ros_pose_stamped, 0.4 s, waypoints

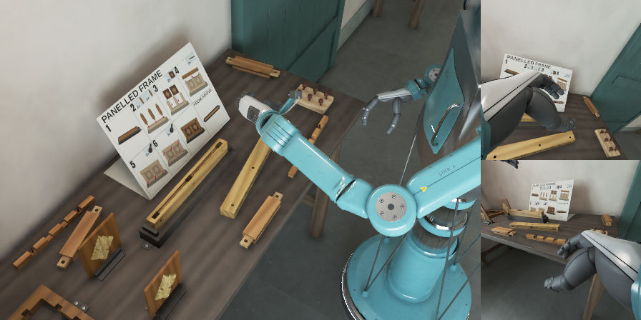R 224 -175 76, 26 66 -70, 95 -32 4, 59, tips 15 10 125, 21 84 126, 4 84 125. L 560 20 317, -23 -83 -50, -97 26 1, 59, tips 15 -10 125, 21 -84 126, 4 -84 125. Base. Camera 490 1017 1239, 9 -65 -76, -99 -13 0
right_pose: {position: {x: 0.2239, y: -0.1745, z: 0.0759}, orientation: {x: -0.745, y: -0.544, z: -0.325, w: 0.207}}
right_gripper: {position: 0.0594}
right_thumb: {thumb_x: 0.0151, thumb_y: 0.0099, thumb_z: 0.1246}
right_index: {index_x: 0.0211, index_y: 0.0841, index_z: 0.1257}
right_middle: {middle_x: 0.0042, middle_y: 0.0844, middle_z: 0.1254}
left_pose: {position: {x: 0.5599, y: 0.0200, z: 0.3165}, orientation: {x: 0.528, y: -0.687, z: 0.302, w: 0.399}}
left_gripper: {position: 0.0594}
left_thumb: {thumb_x: 0.0152, thumb_y: -0.0097, thumb_z: 0.1246}
left_index: {index_x: 0.0210, index_y: -0.0838, index_z: 0.1257}
left_middle: {middle_x: 0.0042, middle_y: -0.0843, middle_z: 0.1254}
base: {forward: 0.0000, left: 0.0000, turn_left: 0.000}

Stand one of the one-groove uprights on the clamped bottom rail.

right_pose: {position: {x: 0.2241, y: -0.1749, z: 0.0761}, orientation: {x: -0.746, y: -0.544, z: -0.325, w: 0.207}}
right_gripper: {position: 0.0597}
right_thumb: {thumb_x: 0.0153, thumb_y: 0.0095, thumb_z: 0.1246}
right_index: {index_x: 0.0210, index_y: 0.0843, index_z: 0.1257}
right_middle: {middle_x: 0.0042, middle_y: 0.0842, middle_z: 0.1253}
left_pose: {position: {x: 0.5601, y: 0.0200, z: 0.3168}, orientation: {x: 0.528, y: -0.687, z: 0.302, w: 0.398}}
left_gripper: {position: 0.0597}
left_thumb: {thumb_x: 0.0154, thumb_y: -0.0093, thumb_z: 0.1246}
left_index: {index_x: 0.0210, index_y: -0.0841, index_z: 0.1257}
left_middle: {middle_x: 0.0042, middle_y: -0.0841, middle_z: 0.1253}
base: {forward: 0.0096, left: 0.0107, turn_left: -0.003}
